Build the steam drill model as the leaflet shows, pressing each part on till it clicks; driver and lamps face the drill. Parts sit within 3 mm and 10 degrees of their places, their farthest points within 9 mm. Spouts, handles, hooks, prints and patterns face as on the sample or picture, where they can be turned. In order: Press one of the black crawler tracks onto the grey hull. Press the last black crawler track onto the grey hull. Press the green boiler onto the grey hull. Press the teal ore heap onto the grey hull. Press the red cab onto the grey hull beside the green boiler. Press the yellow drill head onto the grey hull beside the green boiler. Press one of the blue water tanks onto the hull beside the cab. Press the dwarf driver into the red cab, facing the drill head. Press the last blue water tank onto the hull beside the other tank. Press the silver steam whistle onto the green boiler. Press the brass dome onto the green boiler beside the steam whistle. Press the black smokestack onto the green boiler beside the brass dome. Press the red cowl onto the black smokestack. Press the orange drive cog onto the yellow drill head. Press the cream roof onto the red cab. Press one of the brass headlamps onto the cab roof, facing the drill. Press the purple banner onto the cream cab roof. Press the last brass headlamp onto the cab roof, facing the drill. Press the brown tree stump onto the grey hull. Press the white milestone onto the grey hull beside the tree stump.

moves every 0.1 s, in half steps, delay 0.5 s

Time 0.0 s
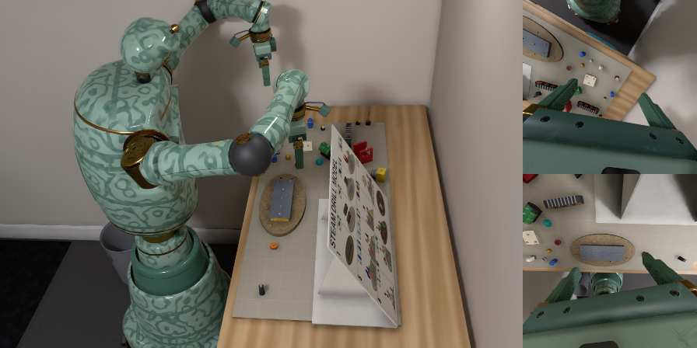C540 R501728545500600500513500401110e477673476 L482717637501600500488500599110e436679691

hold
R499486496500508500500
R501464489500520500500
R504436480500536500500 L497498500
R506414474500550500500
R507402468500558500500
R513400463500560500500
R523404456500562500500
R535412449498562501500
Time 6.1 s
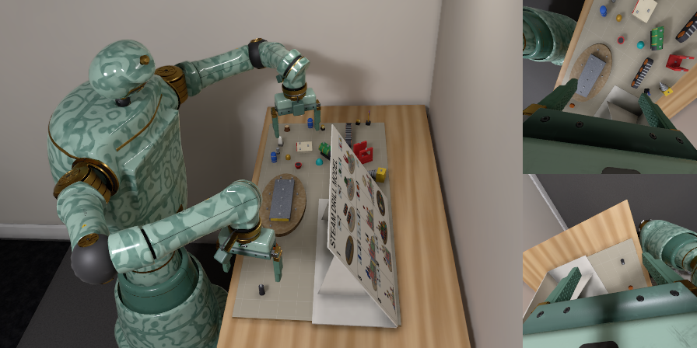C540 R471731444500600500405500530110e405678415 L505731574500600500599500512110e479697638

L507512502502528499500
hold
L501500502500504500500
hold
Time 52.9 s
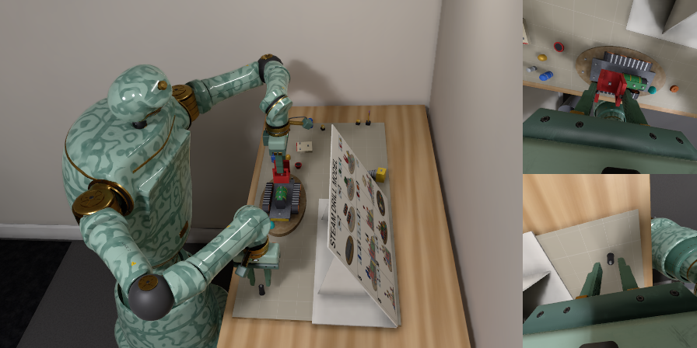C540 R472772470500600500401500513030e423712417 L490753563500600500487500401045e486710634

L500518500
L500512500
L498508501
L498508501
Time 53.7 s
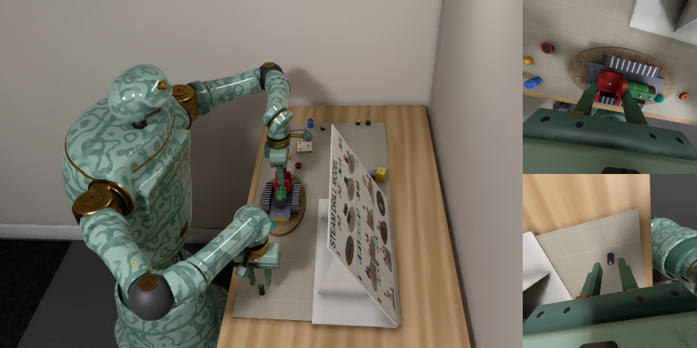C540 R472772470500600500401500513030e423712417 L490764563500600500487500401045e486717634

L498526501
hold
hold
L498514501
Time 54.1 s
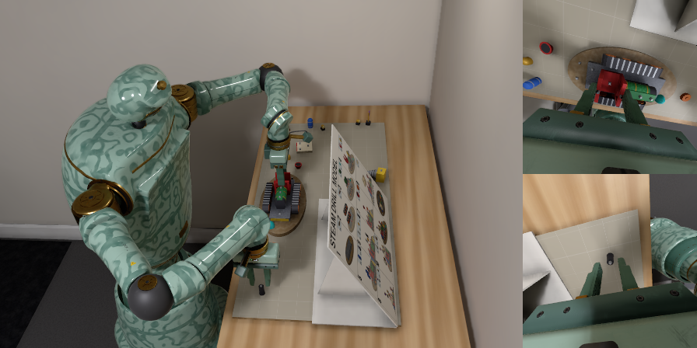C540 R472772470500600500401500513030e423712417 L490765563501600500487500401045e486718634

L498504501
L498500501
L498500501501500502510
hold
hold
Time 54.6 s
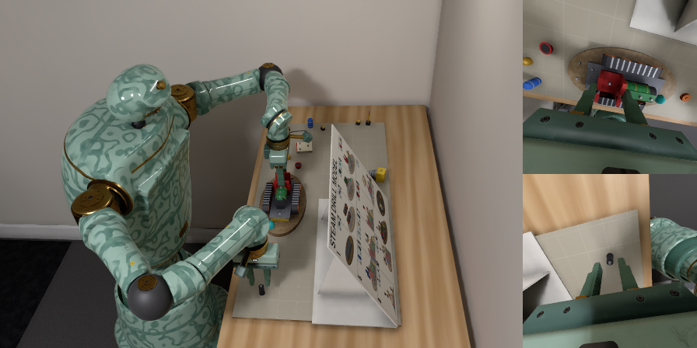C540 R472772470500600500401500513030e423712417 L490765563501600500487500401045e486718634

hold
hold
hold
L499496498
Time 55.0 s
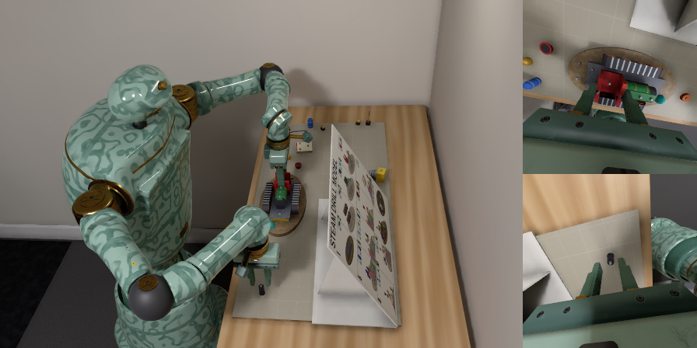C540 R472772470500600500401500513030e423712417 L490765563501600500487500401055e486718635

L502476499
L510456502
L544458512499504498500
L583474524499508496491
L607492527499510493500
L614504526498512491500
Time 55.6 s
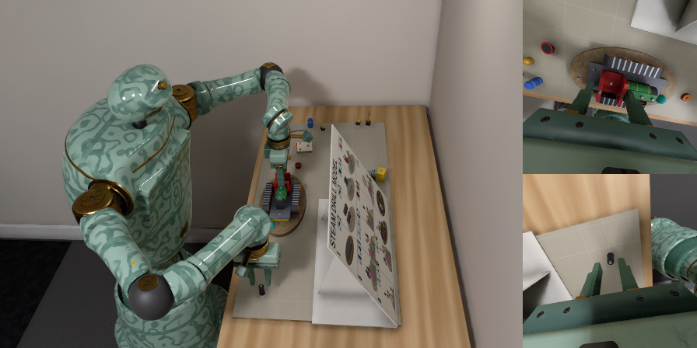C540 R472772470500600500401500513030e423712417 L490764563500600500487500401055e486717634

L617510523498514491500
L619512522499514490500
L618512518498512488500
L619512517497512490500
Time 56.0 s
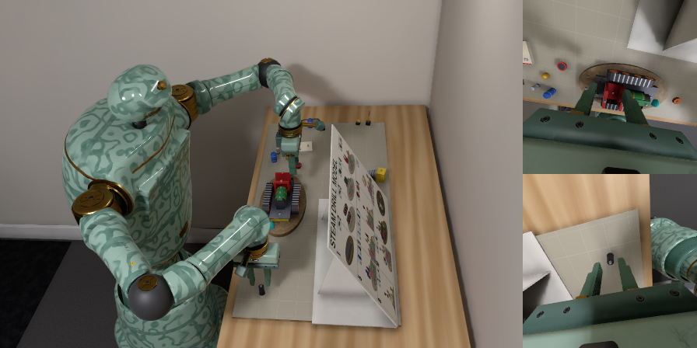C540 R472772470500600500401500513030e423712417 L503757566502600500483500401046e485714635

L620512514497514490500
L618514509498514488500
L617516505498512488500
L608520503498510491500
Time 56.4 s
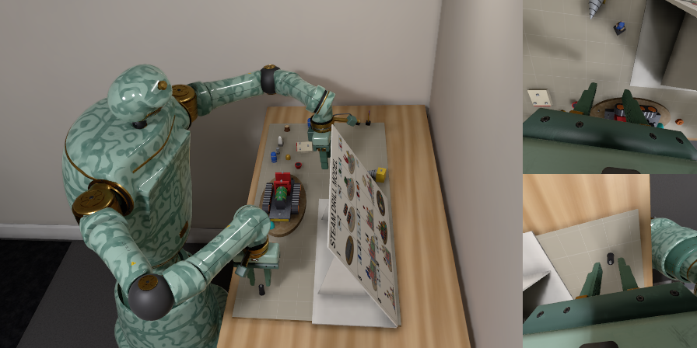C540 R472772470500600500401500513030e423712417 L528758571507600498473500404046e486719633

L578530502499506493500
L548536501
L523528502
L507518499
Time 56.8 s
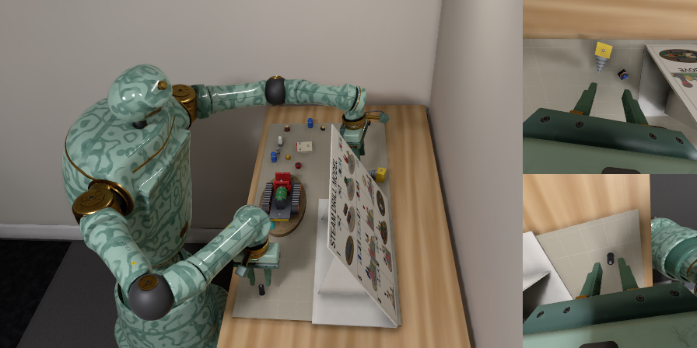C540 R472772470500600500401500513030e423712417 L554761573513599494464499407046e490723622

hold
L500502500
hold
hold
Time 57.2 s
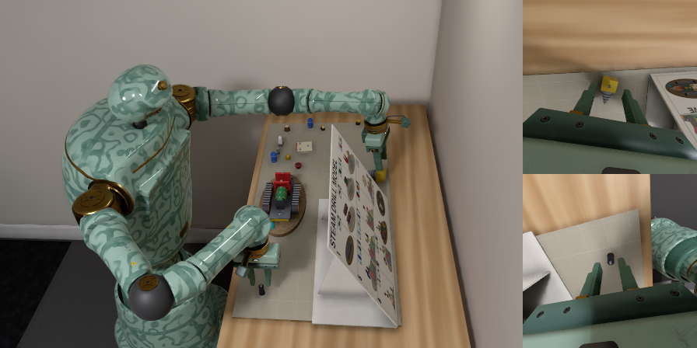C540 R473772470500600500401500513030e423712417 L568767574515599493461499408046e494723606

hold
L497516500
L494534500
L496536501
L497528500500500497500
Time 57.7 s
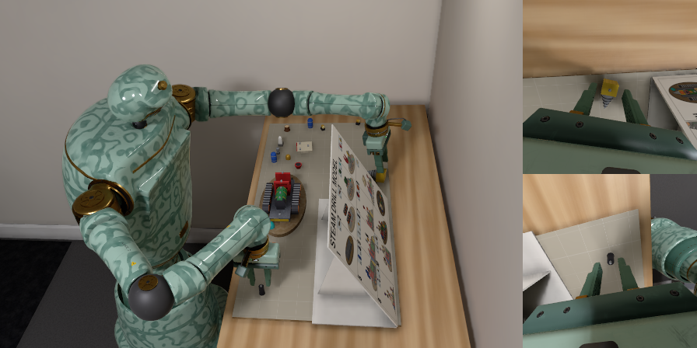C540 R472772470500600500401500513030e423712417 L569769574516598493461500408046e494724605

L497518500
L498510501500500500500
L500504500
hold
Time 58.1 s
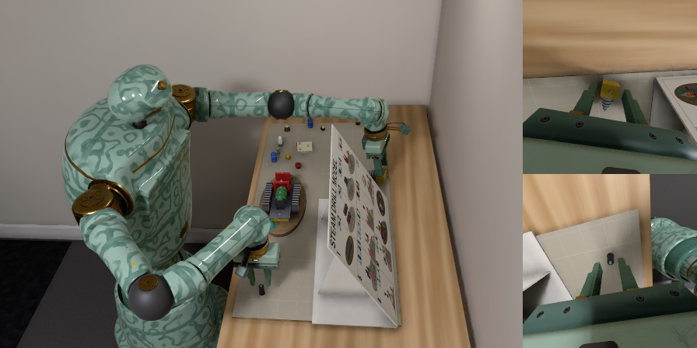C540 R472772470500600500401500513030e423712417 L569774574516599493461500408046e493726606

hold
L498498501500500500460
L498498501500500500460
L498498501500500500470
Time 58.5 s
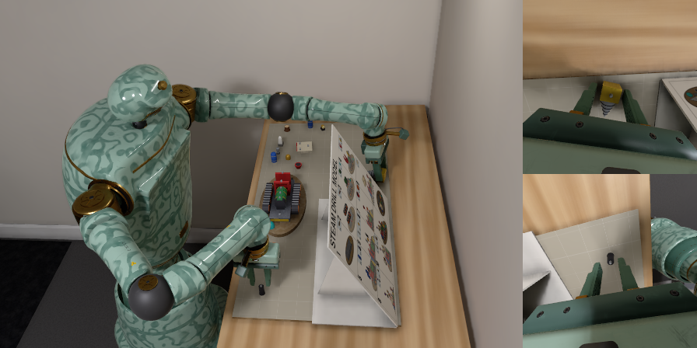C540 R472772470500600500401500513030e423712417 L568778574517598493461501408046e493729607

hold
hold
hold
hold
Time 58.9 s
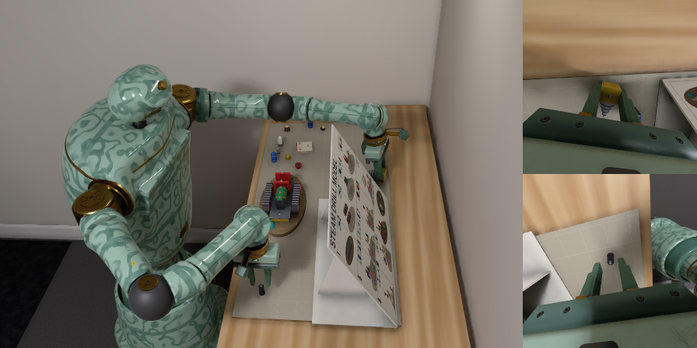C540 R472772470500600500401500513030e423712417 L569778574517598493461500408030e493729606

hold
L499496498
L497478500500496500500
L490458501500490500500e501480520
L471450503500478500500
L451452505500468500500
L440458507500464500500
L433466507500464503500
L427474507500464503500
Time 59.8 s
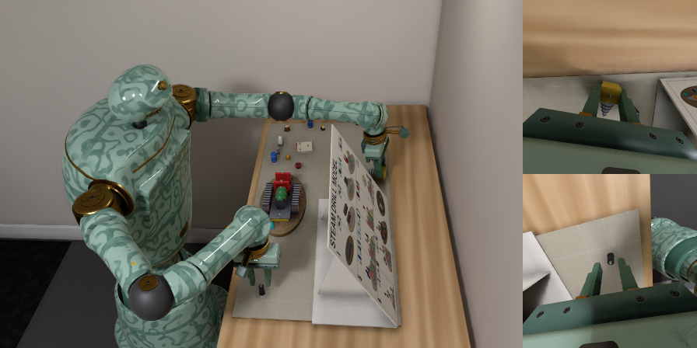C540 R473772470500600500401500513030e423712417 L568776574516598494462500408030e493728606

L423480505500462503500
L422482501500462503500
L422484498500462503500
L424482491501464502500
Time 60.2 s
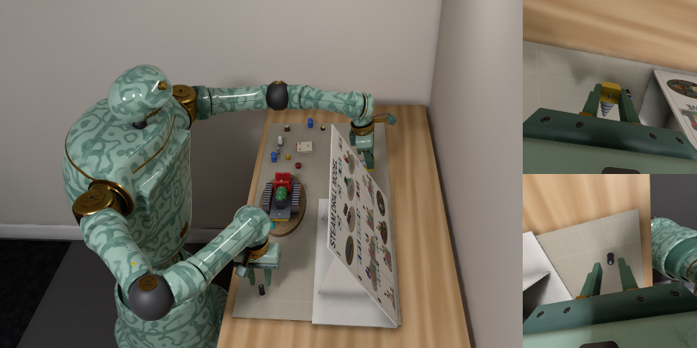C540 R472772470500600500401500513030e423712417 L558766575519598498485501401030e491725618

L426480484501464502500
L430478476500462503500
L431478472498462501500
L435476466500462500500
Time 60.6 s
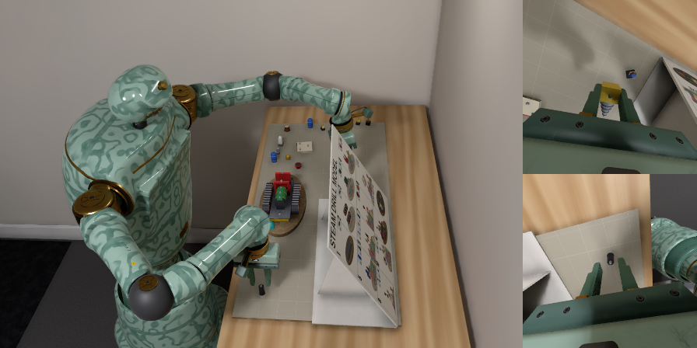C540 R472772470500600500401500513030e423712417 L542761575518598502512500401030e488722629

L437474460501462502500
L441474453500462503500
L444472450498464501500
L446472449500464500500
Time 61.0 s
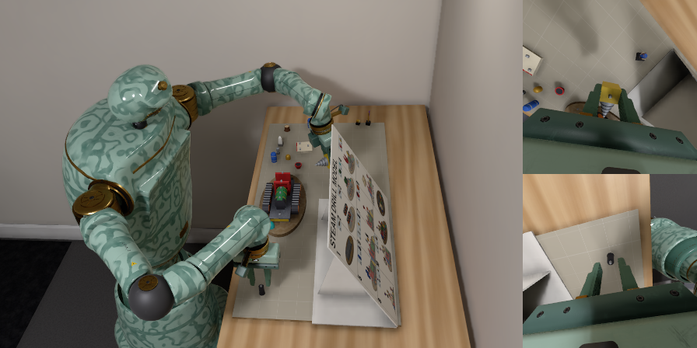C540 R472772470500600500401500513030e423712417 L526758572517598507539500408030e487716632

L447472448500462500500
L447474448500462500500
L447476448498464501500
L447482448498464501500
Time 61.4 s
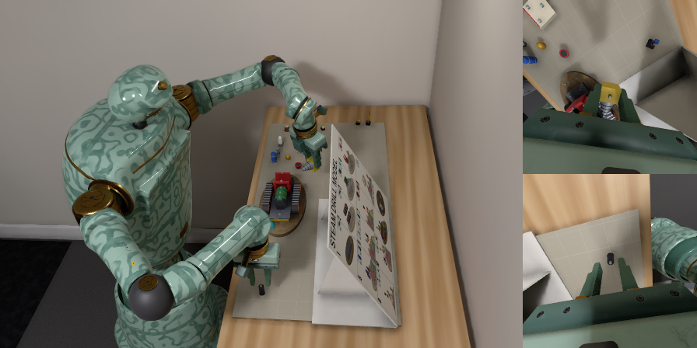C540 R472772470500600500401500513030e423712417 L515753564514598511560500420030e489708628

L447492448498464501500
L450508451500464500500
L457522455500464500500
L464538465498464501500
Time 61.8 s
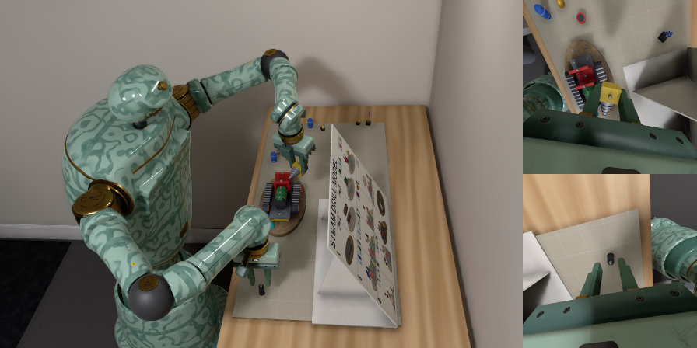C540 R472772470500600500401500513030e423712417 L502747552511598515582500443030e491697617

L474552475498468501500
L484552487498478501500
L493544495500490500500
L497530500
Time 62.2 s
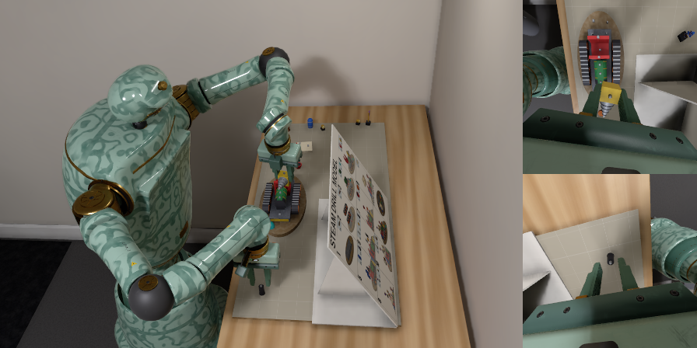C540 R472772470500600500401500513030e423712417 L491747541506598517594500467030e491689605

L498518501
hold
hold
hold
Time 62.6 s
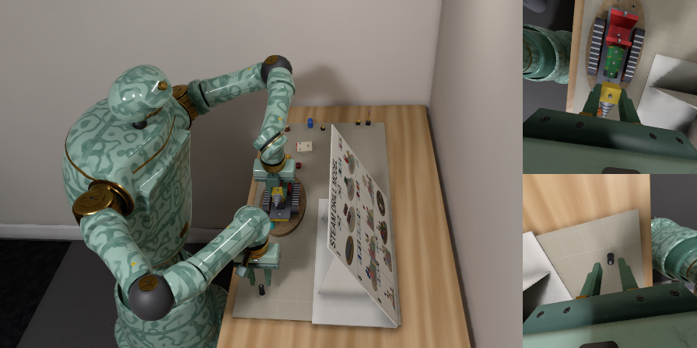C540 R472772470500600500401500513030e423712417 L487758536502598517599500486030e492692598

hold
hold
L500518500
L499536498499500498500
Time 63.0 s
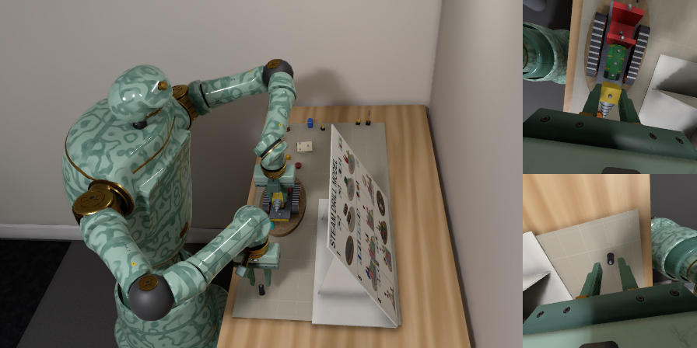C540 R472772470500600500401500513030e423712417 L487761536502598517599500487030e493695597

L497540500
L498534501
L498524501
L500514500
L500510500
L498510501
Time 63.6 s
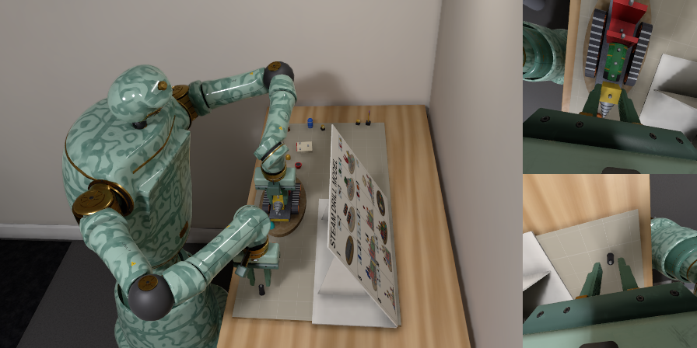C540 R472772470500600500401500513030e423712417 L487765536503598517599500487030e493697597

L498512501
L498516501e503520503
L498520501
L498522501
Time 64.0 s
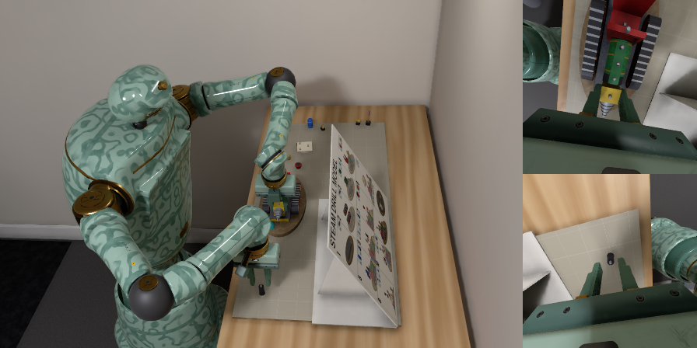C540 R472772470500600500401500513030e423712417 L487771536503599517599499486030e494701597

L498524501
hold
hold
L498512501
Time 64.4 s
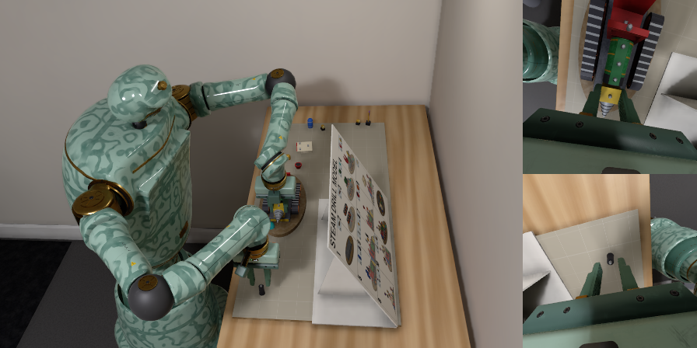C540 R472772470500600500401500513030e423712417 L487772536503599517599499486030e494703596

L498504501
L498502501
L498502501500500500511
hold
hold
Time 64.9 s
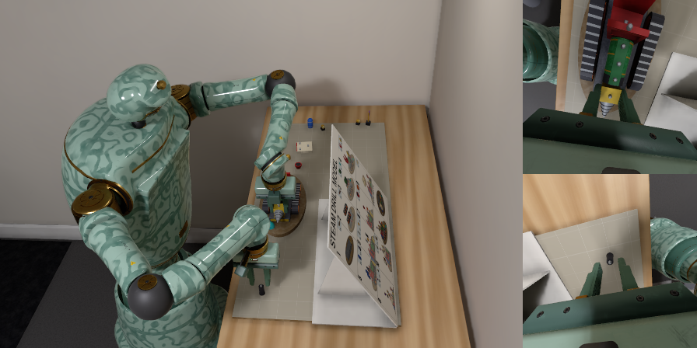C540 R472772470500600500401500513030e423712417 L487772536503599517599499486030e494703596

hold
hold
L500498500
L500494500
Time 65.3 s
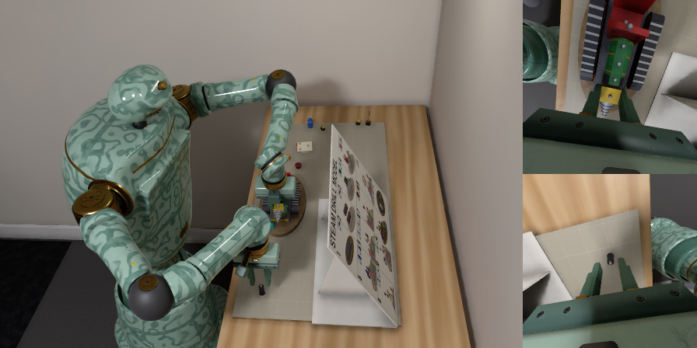C540 R472772470500600500401500513030e423712417 L487772536503599517599499486040e494703597

L500472500
L500450506498500501500
L497436534494502502500
L496436564491506502494
L497456592488510502500
L496480609487512503500
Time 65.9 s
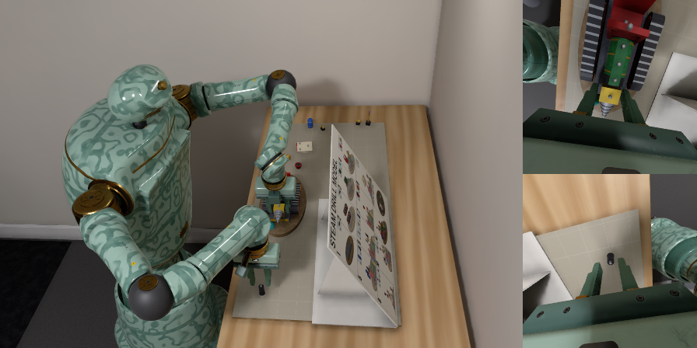C540 R472772470500600500401500513030e423712417 L487772536503599517599499486041e494703597

L494498616485512505500
L492504617485512505500
L492508617487512503500
L493508619488510505500
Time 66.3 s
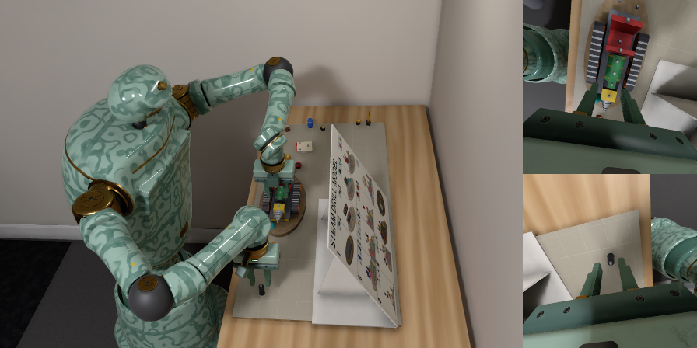C540 R472772470500600500401500513030e423712417 L487762541503599514599500485041e492696607

L493508619488510505500
L492512617488512505500
L494522613488512505500
L495530602488510505500
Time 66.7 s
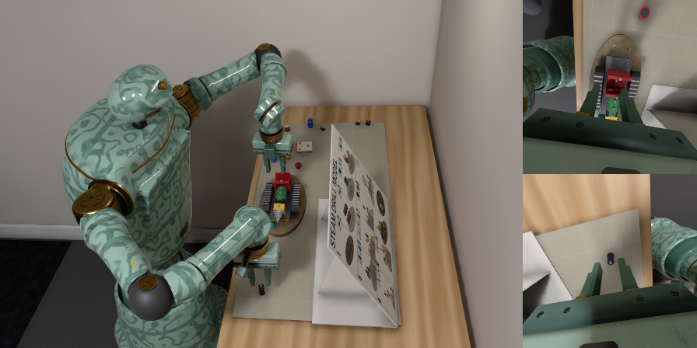C540 R473772470500600500401500513030e422712417 L486758566501600501597500476035e483701638

L494540573491508505500
L495544544495506504500
L499534517
L498520504500500500500
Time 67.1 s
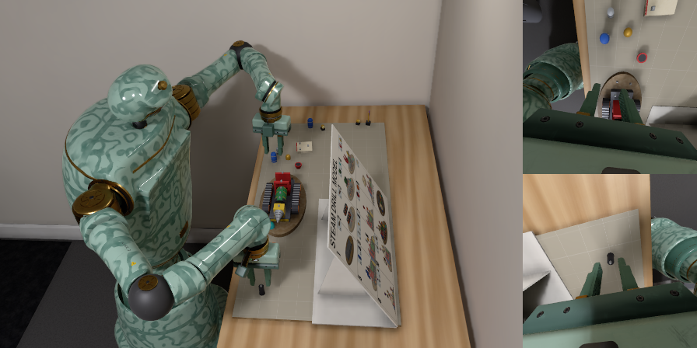C540 R472772470500600500401500513030e422712417 L485759588498600492595499469035e459710663

L498508501
L498502501
hold
hold
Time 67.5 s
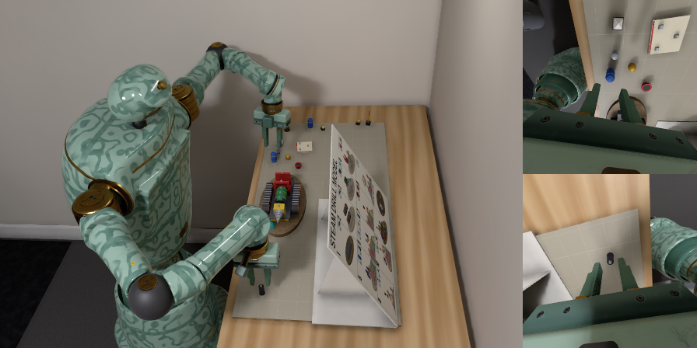C540 R472772470500600500401500513030e422712417 L484768607493598484592500462035e442714672

hold
L499518498
L497536497
L499540498
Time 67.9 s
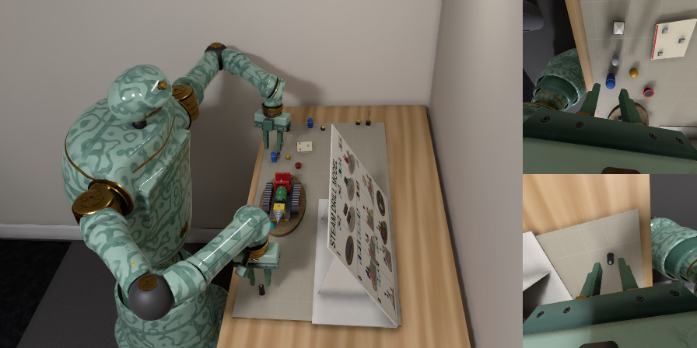C540 R472772470500600500401500513030e423712417 L483771608493598484592500462035e441714672

L500532500
L500522500
L498512501
hold
hold
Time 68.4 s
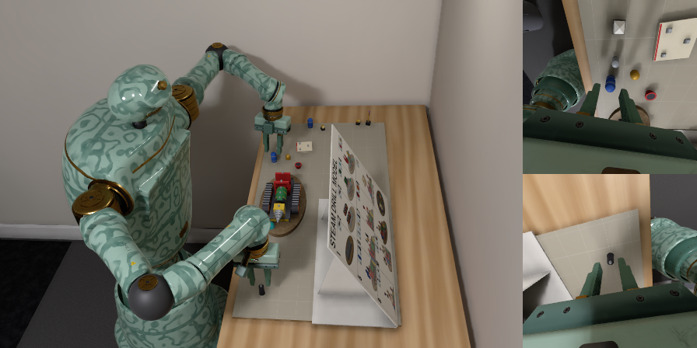C540 R472772470500600500401500513030e423712417 L483775607493598484592500462035e441714672

L499500498499500498465
hold
L500498500500500500500
hold
